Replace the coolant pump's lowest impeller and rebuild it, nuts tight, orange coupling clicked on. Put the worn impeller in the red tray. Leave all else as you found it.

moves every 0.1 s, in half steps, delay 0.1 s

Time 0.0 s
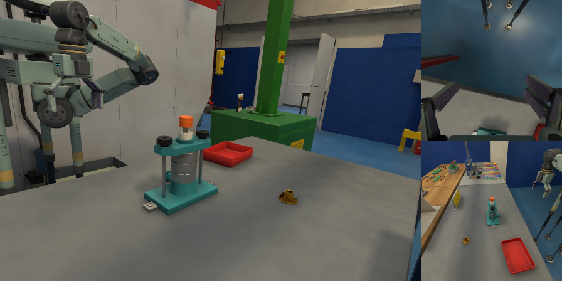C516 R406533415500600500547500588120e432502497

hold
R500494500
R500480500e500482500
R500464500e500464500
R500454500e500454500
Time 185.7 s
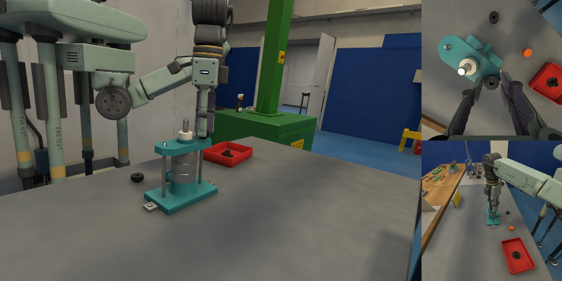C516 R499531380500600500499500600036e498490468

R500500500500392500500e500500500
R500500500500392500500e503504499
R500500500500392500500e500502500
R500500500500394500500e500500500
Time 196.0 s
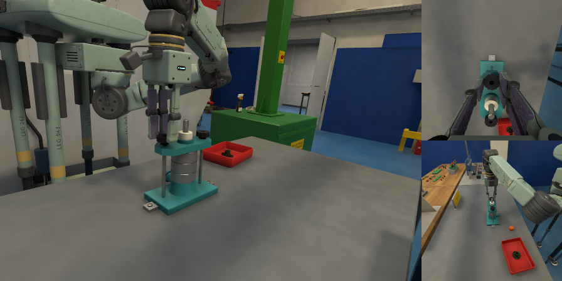C516 R480531360500600500432500574029e504498442

R498502499500608500500e499496502
R498502499500608500500e501506496
R498502499500606500500e499498502
R498502499500608500500e501504498
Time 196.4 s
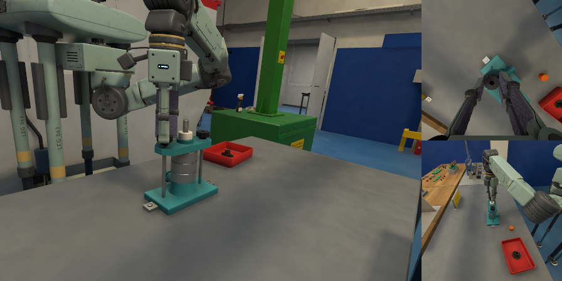C516 R480531360500600500514500599029e504498442

R498502499500606500500e499496502
R497502501502606501500e501504496
R497502501500606500500e499498502
R497502501500606500500e501506496
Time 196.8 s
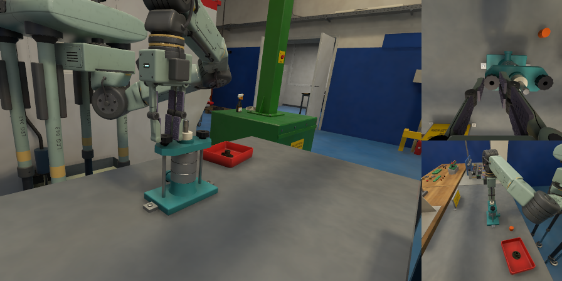C516 R480531360500600500579500561029e504498442

R497502501502608501500e505514493
R499502502502600501500e501504496
R499502502500562500500
R499502502500524500500
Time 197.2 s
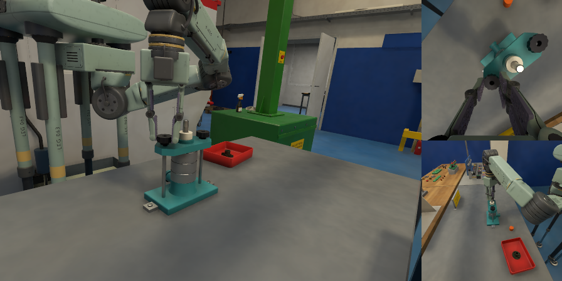C516 R480531359500600500600500503029e504499441

hold
hold
R499502502502498501510
R499502502502498501507
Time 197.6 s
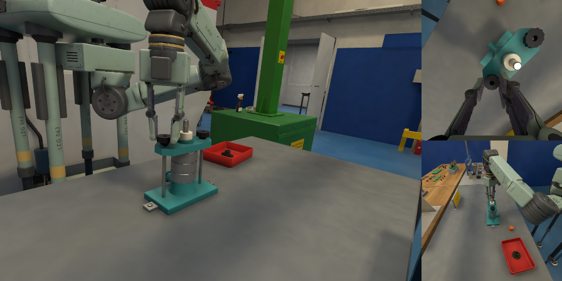C516 R480531360500600500600500497031e504500441

R500500500
hold
R500500500500492500500
R500500500500454500500e492476510
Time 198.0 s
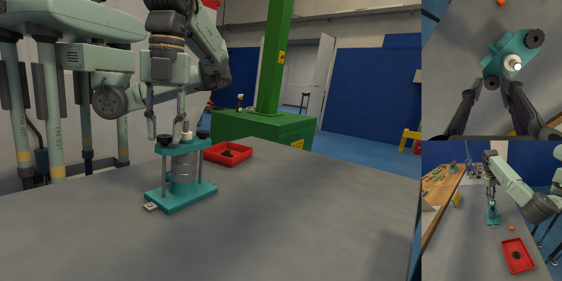C516 R480531360500600500600500500036e504500441

R500500500500412500500
R500498500500390500500
R500498500500386500500
R502498501500384500500e488474510
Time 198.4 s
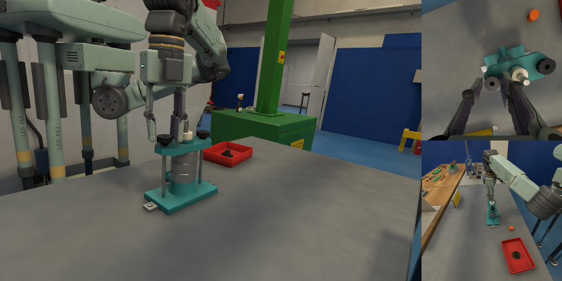C516 R480531360500600500575500566036e501491445

R500500500500386500500e494490504
R500500500500388500500e500500500
R500500500500386500500e503504499
R500500500500388500500e499498502
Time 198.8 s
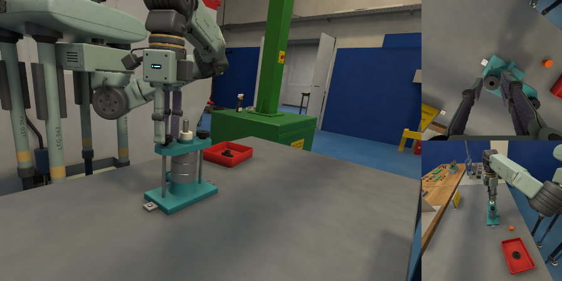C516 R480531360500600500511500599036e500490445

R500500500500386500500e500502500
R500498500500384500500e500500500
R500500500500388500500e500500500
R500500500500388500500e501502498
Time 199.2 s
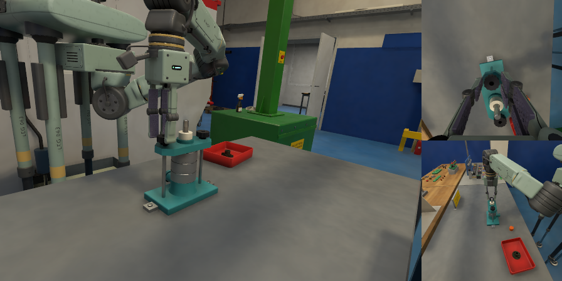C516 R480530360500600500427500569036e500490445

R500500500500384500500e499498502
R500500500500388500500e501502498
R500500500500386500500e500498500
R500500500500386500500e500500500
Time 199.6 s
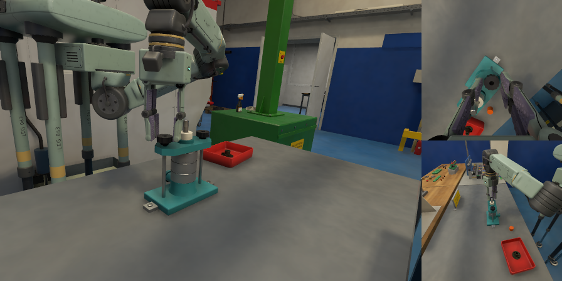C516 R480531360500600500400500502036e500490445

R502498501500386500500e500500500
R500500500500384500500e499498502
R500500500500386500500e501502498
R500500500500388500500e500500500
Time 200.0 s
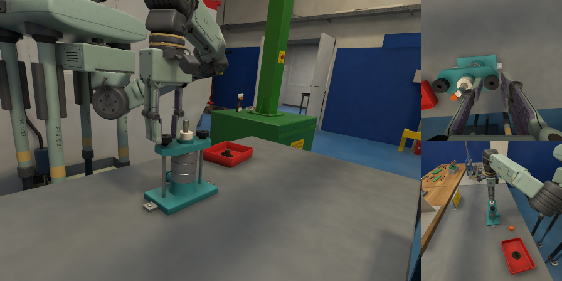C516 R480530360500600500440500420036e500490446

R500500500500386500500e500500500
R500498500500384500500e501502498
R500500500500394500500e500500500
R500500500500432500500
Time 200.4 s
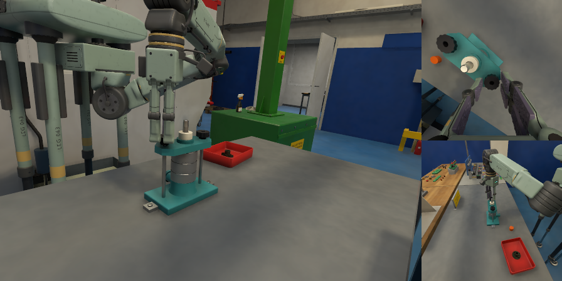C516 R480530360500600500509500400036e500490445

R500500500500476500500
hold
R500500500500500500463
hold
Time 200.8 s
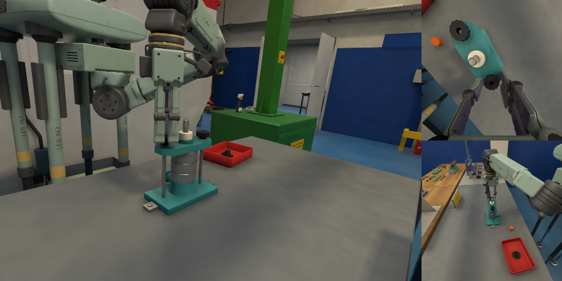C516 R480530360500600500528500404036e500489446

hold
hold
hold
hold
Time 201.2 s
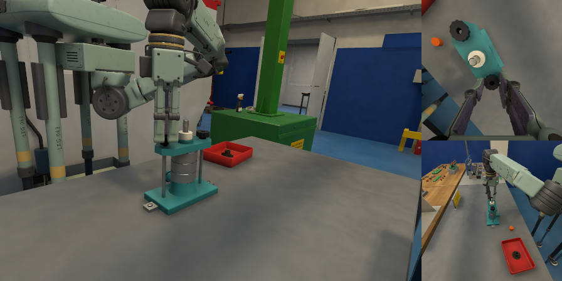C516 R480530360500600500528500404030e500489446

hold
hold
R500500500500508500500
R500500500500548500500
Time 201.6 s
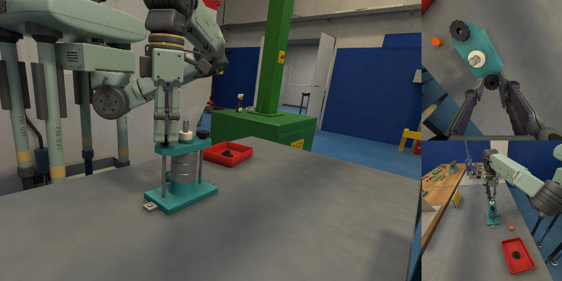C516 R480530360500600500526500404029e500489446

R500500500500590500500
R500500500500608500500e520548480
R500500500500612500500
R500500500500612500500e506518489
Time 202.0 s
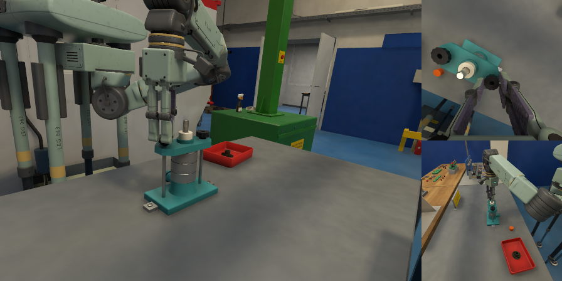C516 R480530360500600500456500410029e503498442

R500500500500614500500e501504498
R500500500500614500500e499498502
R500500500500614500500e497494501
R500500500500616500500e500498500
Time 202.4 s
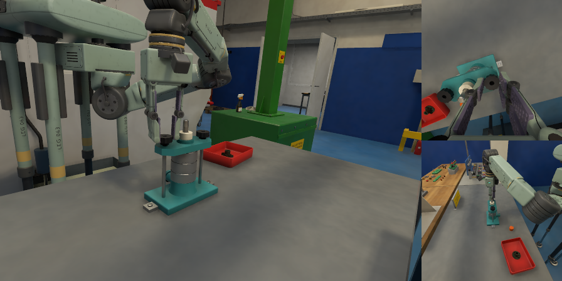C516 R480530360500600500407500462029e504498442

R500500500500616500500e501500498
R499500502500614500500e501502498
R499500502500614500500e497494501
R500500500500616500500e501504498
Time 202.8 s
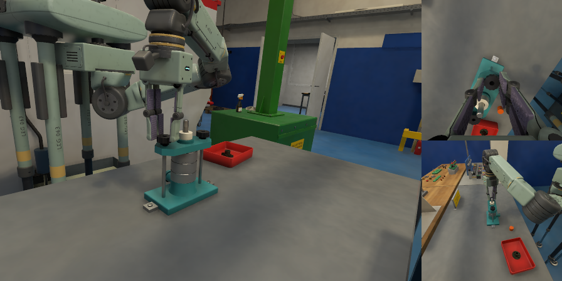C516 R480530360500600500410500544029e504498442

R500500500500614500500e499498502
R500500500500614500500e500500500
R500500500500614500500e499496502
R500500500500616500500e501504498
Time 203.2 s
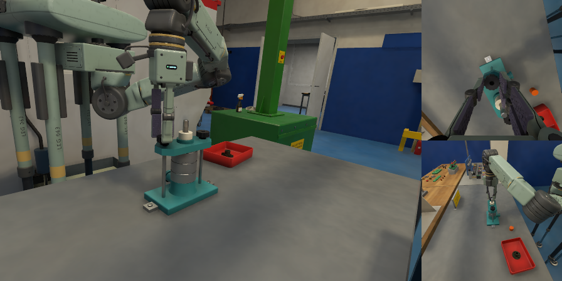C516 R480530360500600500472500596029e503498442

R500500500500614500500e500502500
R500500500500612500500e499496504
R500500500498614499500e501500503
R500500500500616500500e502502501
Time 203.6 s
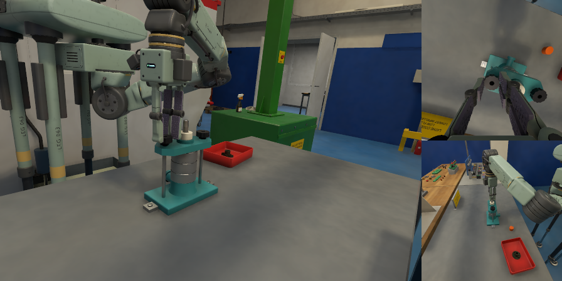C516 R480531360500600500562500579029e503498442

R500500500500614500500e503506499
R500500500500614500500
R500500500500604500500e502506501
R500500500500570500500
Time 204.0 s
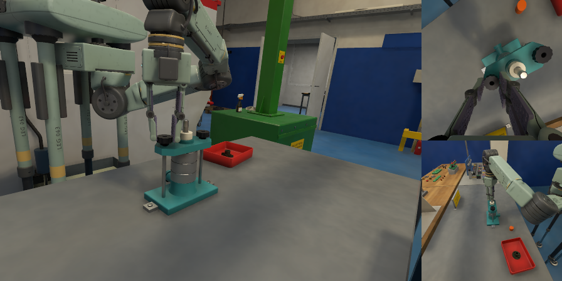C516 R480531360500600500598500519029e504500441

Re496490505
hold
hold
R500500500500500500510
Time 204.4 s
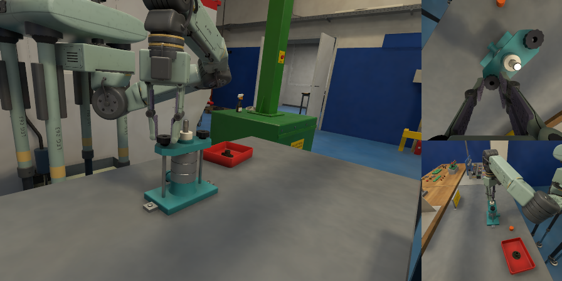C516 R480531360500600500600500498029e504498442

R500500500500500500507
hold
hold
R500500500500492500500
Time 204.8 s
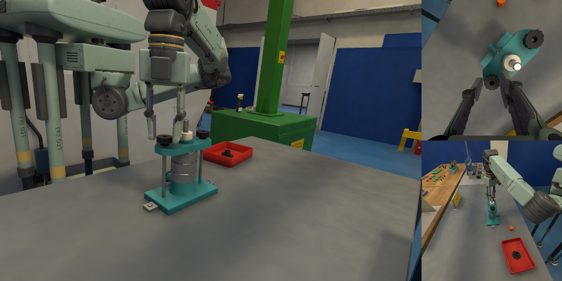C516 R480531360500600500600500498036e504498442

R500500500500454500500
R500500500500412500500
R502498501500390500500
R500498500500388500500
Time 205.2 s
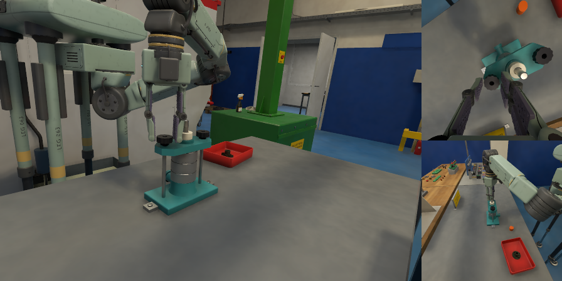C516 R480531360500600500592500540036e502495443

R500500500498388499500e490474511
R500500500498388499500e495488507
R500500500499388502500e499498502
R500500500499388502500e500502500
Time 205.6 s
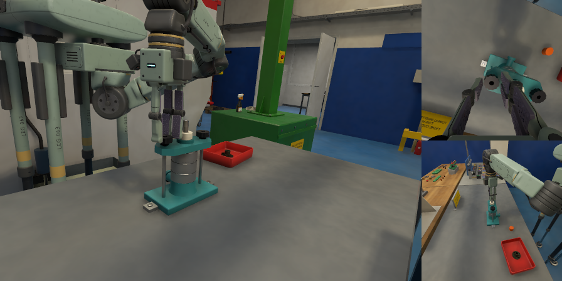C516 R480530360500600500521500598036e500489446

R500500500500388500500e497496501
R500500500500388500500e501502498
R500500500500384500500e506510496
R500500500500384500500e503504499
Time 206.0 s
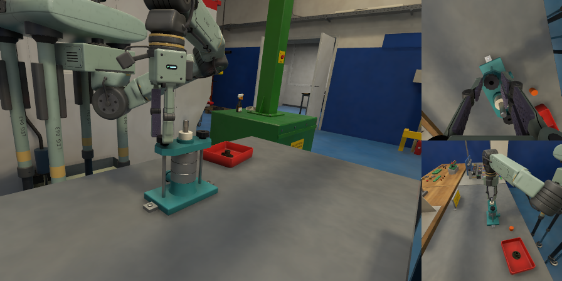C516 R480530360500600500442500581036e500490446

R500500500500388500500e497496501
R500500500500386500500e498498499
R500500500500388500500e503504499
R500500500500386500500e503506497
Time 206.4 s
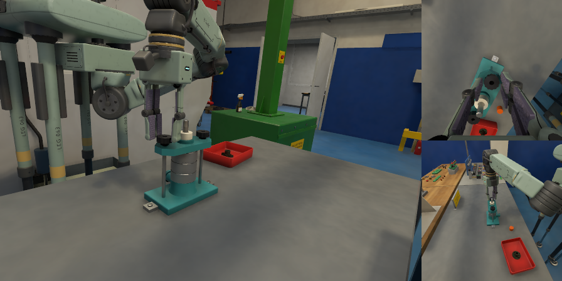C516 R480530360500600500401500511036e500490446

R500500500500388500500e498498499
R500500500500384500500e497496501
R500500500500386500500e500498500
R500500500500386500500e503504499
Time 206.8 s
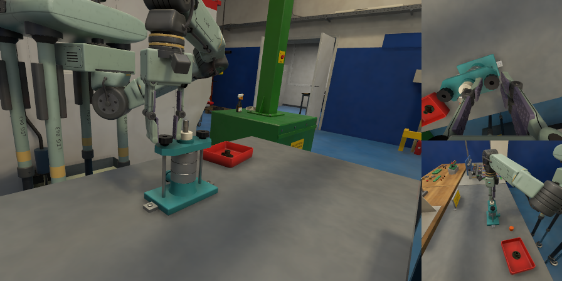C516 R480530360500600500418500443036e500489446

R500500500500386500500e497496501
R500500500500388500500e497496501
R500500500500386500500e503506497
R500500500500394500500e500500500
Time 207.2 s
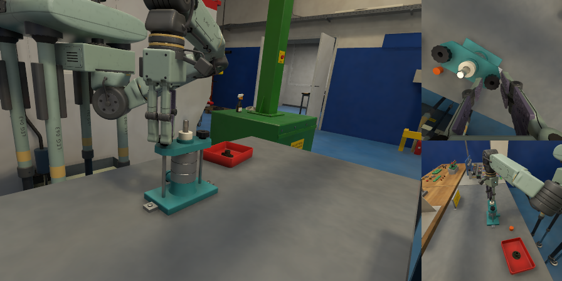C516 R480530360500600500497500400036e500490445

R500500500500430500500
R500500500500474500500
hold
R500500500500500500463
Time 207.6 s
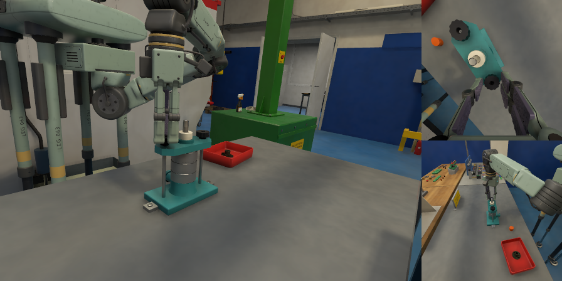C516 R480531360500600500529500404036e499488446

hold
hold
hold
hold
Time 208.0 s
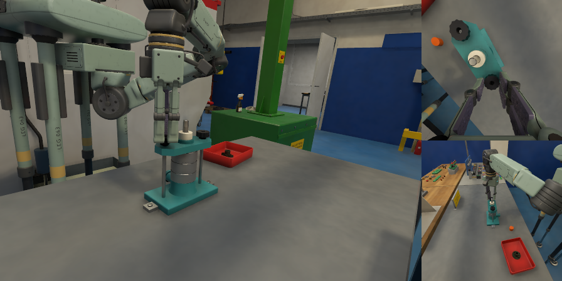C516 R480530360500600500528500404030e499488446

hold
hold
hold
R500500500500508500500
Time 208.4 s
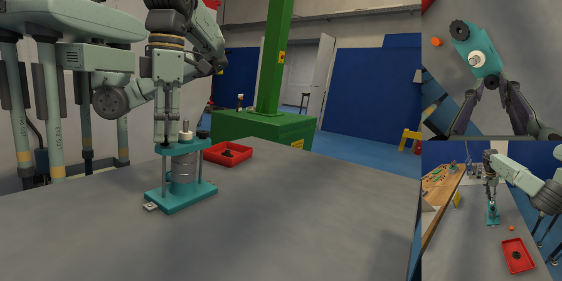C516 R480530360500600500528500404029e499488446

R500500500500548500500
R500500500500590500500
R500500500500608500500
R500500500500612500500
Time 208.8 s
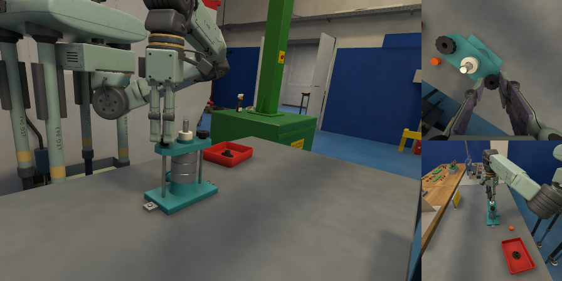C516 R480530360500600500476500403029e502494444

R500500500500614500500e510526489
R500500500500614500500e507518492
R500500500500614500500e501502498
R500500500500616500500e498498499
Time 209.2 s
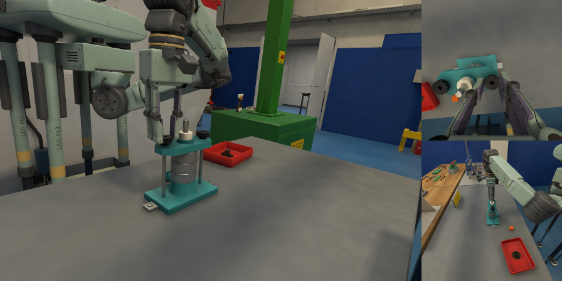C516 R480531360500600500417500445029e504498442

R500500500500612500500e497496501
R500500500500612500500e501502498
R500500500500612500500e500500500
R500500500500614500500e499494504
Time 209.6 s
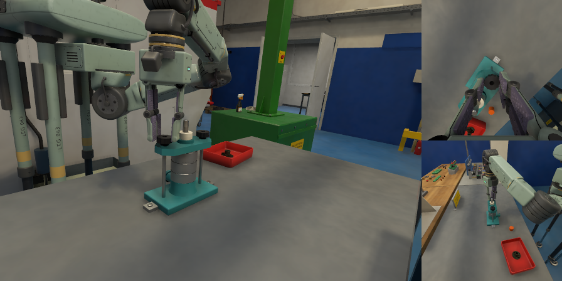C516 R480531360500600500406500535029e504498442

R500500500500614500500e500500500
R500500500500612500500e501502498
R500500500500612500500e501504498
R500500500500614500500e499494504
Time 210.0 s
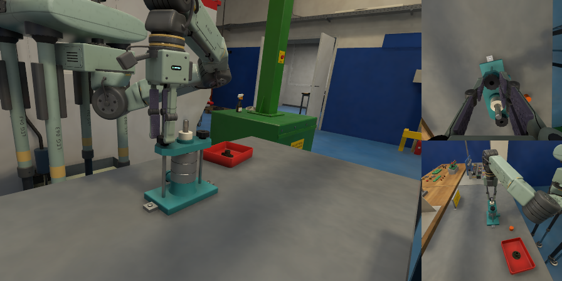C516 R480531360500600500462500592029e504498442

R500500500500616500500e503506499
R500500500500616500500e499498502
R500500500500616500500e499500502
R500500500500614500500e499496504
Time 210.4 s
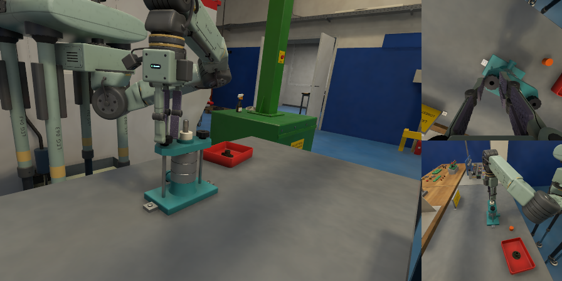C516 R480531360500600500535500594029e504498442

R500500500500612500500e502504501
R500500500500616500500e501500503
R500500500500616500500
R500500500500604500500
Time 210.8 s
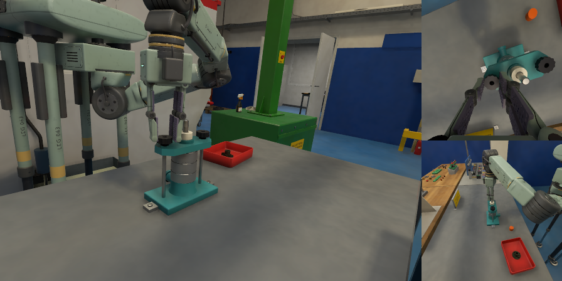C516 R480531360500600500593500538029e503498442

R500500500500568500500
R500500500500528500500
hold
hold
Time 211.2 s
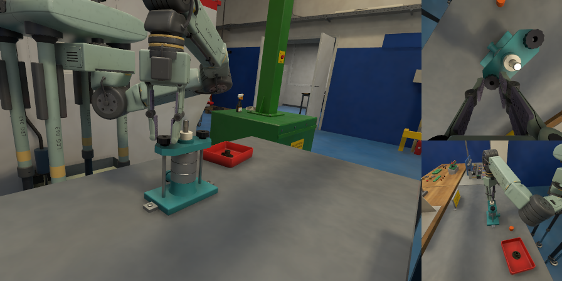C516 R480531360500600500600500498029e505503440

R500500500500500500510
R500500500500500500507
hold
hold
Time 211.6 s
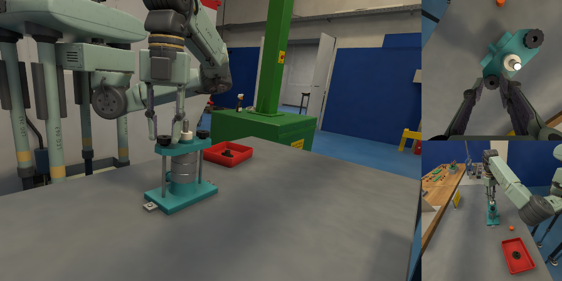C516 R480531360500600500600500497036e505503440

R500500500500492500500
R500500500500452500500e493478512
R500500500500410500500
R500500500500390500500
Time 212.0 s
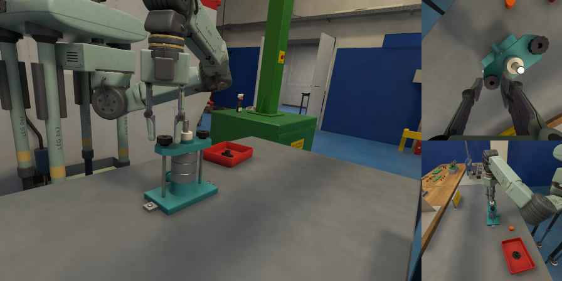C516 R480531360500600500598500521036e504501441

R500500500500388500500
R502500501500386500500
R500500500498384499500e486468514
R500498500498388499500e492482510
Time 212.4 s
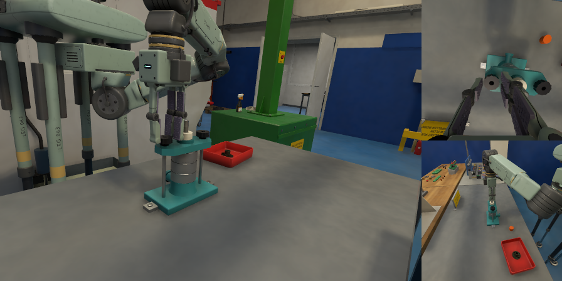C516 R480531360500600501551499586036e501492444

R500500500500386500500e499498502
R500500500499388502500e500500500
R500500500500386500500e502502501
R500500500500384500500e503504499
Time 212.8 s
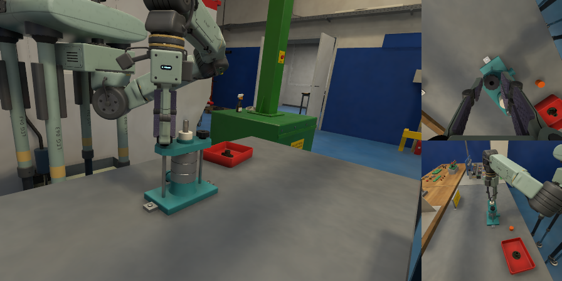C516 R480531360500600500461500592036e500490445

R500500500500386500500e500500500
R500500500500388500500e500502500
R500500500500386500500e495492502
R500500500500386500500e497496501
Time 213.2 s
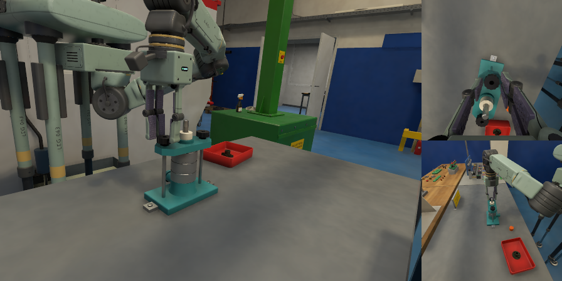C516 R480531360500600500409500542036e500490445

R500500500500386500500e497494501
R500500500500386500500e502500501
R500500500500388500500e505510498
R500500500500386500500e500500500
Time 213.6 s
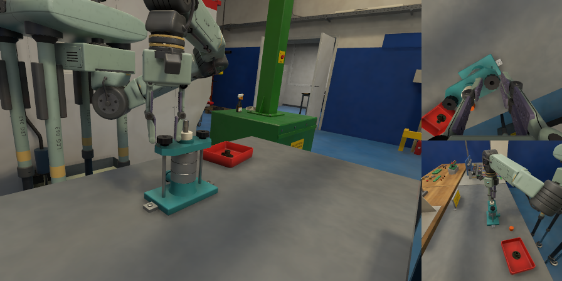C516 R480531360500600500408500461036e500489446

R500500500500384500500e497496501
R500498500500388500500e503504499
R500500500500388500500e501502498
R500502500500386500500e498498499
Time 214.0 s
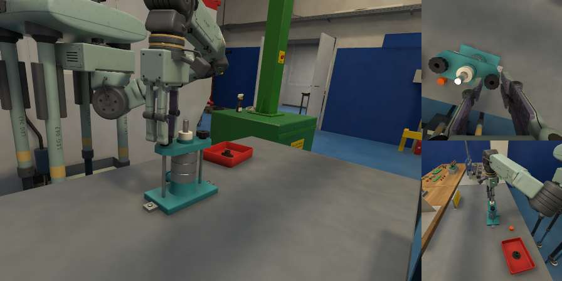C516 R480531360500600500468500405036e500490446

R500500500500394500500e497494501
R500500500500434500500
R500500500
hold
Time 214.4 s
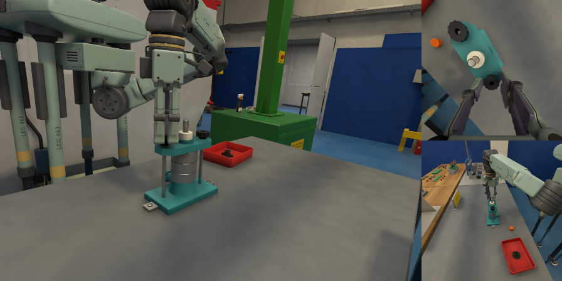C516 R480531360500600500528500404036e499488446

R500500500500500500463
hold
hold
hold
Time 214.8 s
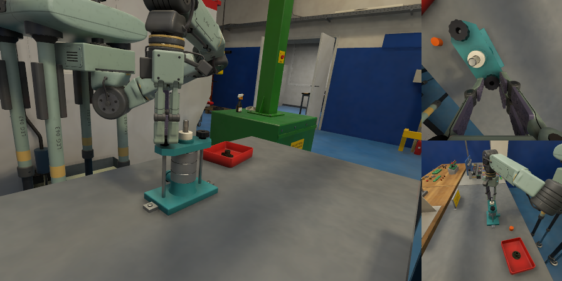C516 R480531360500600500528500404030e499488446

hold
hold
hold
hold
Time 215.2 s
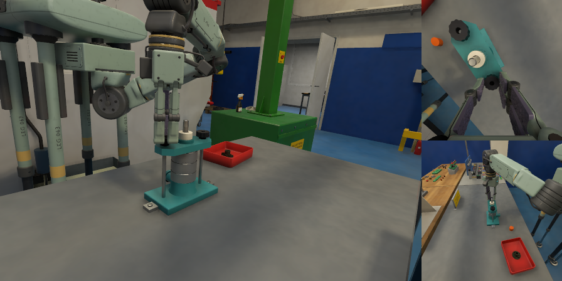C516 R480531360500600500528500404030e499488446

R500500500500508500500
R500500500500546500500
R500500500500590500500
R500500500500610500500e520550480
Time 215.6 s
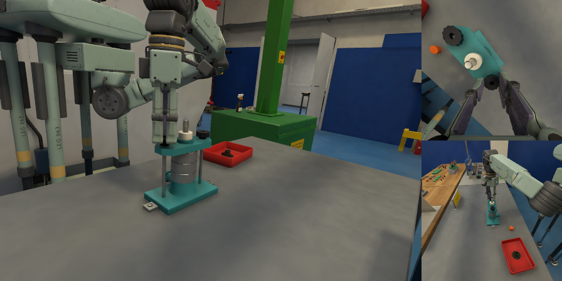C516 R480531360500600500506500400029e500490446

R500500500500612500500
R500500500500612500500e508522490
R500500500500614500500e504510495
R500500500500616500500e500498500
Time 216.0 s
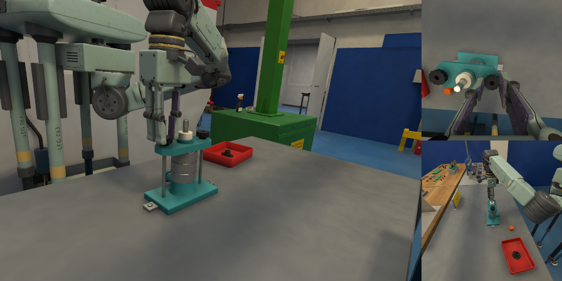C516 R480531360500600500431500428029e503498442

R500500500500616500500e500498500
R500500500500612500500e498496499
R499500502500614500500e501504498
R499500502500614500500e500500500
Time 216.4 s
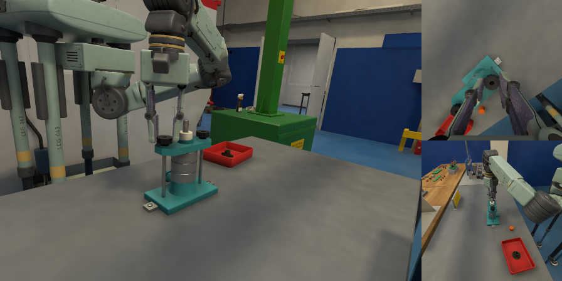C516 R480531360500600500400500503029e504498442

R499500502500616500500e497494501
R499500502500616500500e499498502
R499500502500616500500e500500500
R499500502500614500500e501504498
